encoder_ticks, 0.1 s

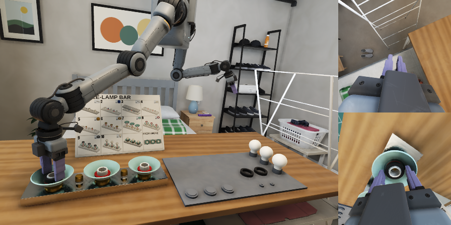R joints -17 31 116 36 -8 -71 0, -178 -749 74, 0 0 -100, -97 26 0, 58. L joints -14 10 1 124 -5 -82 4, 438 301 271, 48 13 -87, -4 -98 -17, 14. Torso joints 779. Base. Camera 292 -1194 446, -22 94 -26, 97 24 8
1853,2396,3371,2461,1955,1243,2049,58,1889,2158,2064,3460,1989,1116,2091,14,779,0,0,2048

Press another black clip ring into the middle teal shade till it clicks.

1871,2367,3369,2554,1945,1183,2057,58,1889,2158,2064,3460,1989,1116,2091,14,779,0,0,2048
